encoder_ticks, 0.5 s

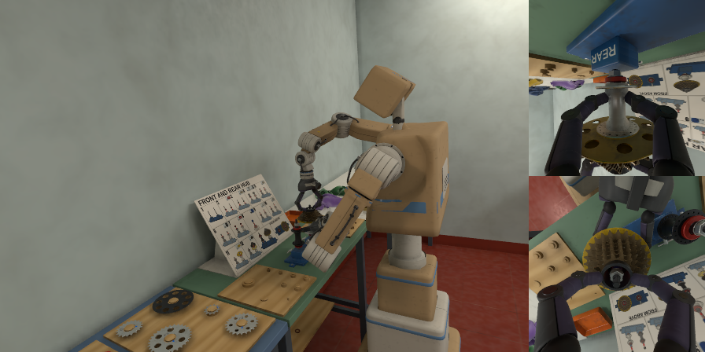R joints 110 -4 -111 78 -72 23 114, 404 -57 969, 0 -1 -100, 52 85 -1, 36, tips 0 -27 130, 0 26 130. L joints 33 18 -87 107 26 -45 -58, 400 -53 887, 69 -59 -42, 66 75 0, 17, tips 0 17 145, 0 -17 145. Torso joints 519. Base. Camera -199 1174 1426, 54 -81 -20, -84 -53 -11
3304,1998,781,2940,1232,2315,3348,36,0,-27,130,0,26,130,2425,2257,1063,3263,2347,1535,1388,17,0,17,145,0,-17,145,519,0,0,2048

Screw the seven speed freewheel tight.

3304,1998,781,2937,1231,2318,3807,45,0,-32,130,0,30,130,2425,2258,1063,3263,2348,1535,1387,3,0,-12,129,0,26,117,518,0,0,2048
